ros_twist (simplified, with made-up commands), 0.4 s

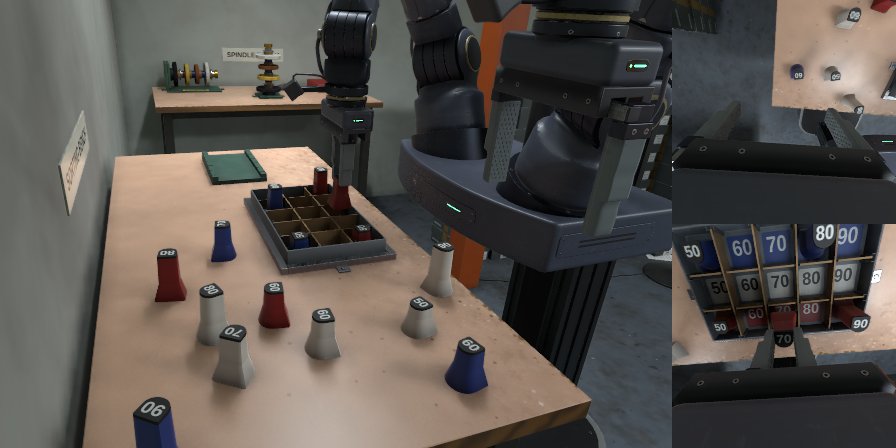R 339 -45 94, 0 0 -100, -1 -100 0, 23. L 341 400 228, 0 0 -100, 0 -100 0, 110. Base. Camera 643 700 364, -34 -85 -41, -93 35 5

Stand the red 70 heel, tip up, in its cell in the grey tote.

right_twist: {linear: {x: 0.001, y: 0.000, z: -0.031}, angular: {x: 0.00, y: -0.02, z: 0.00}}
right_gripper: {position: 0.000}
left_twist: {linear: {x: 0.000, y: 0.000, z: 0.000}, angular: {x: 0.00, y: 0.00, z: 0.00}}
left_gripper: {position: 0.110}
cmd_vel: {linear: {x: 0.000, y: 0.000}, angular: {z: 0.000}}
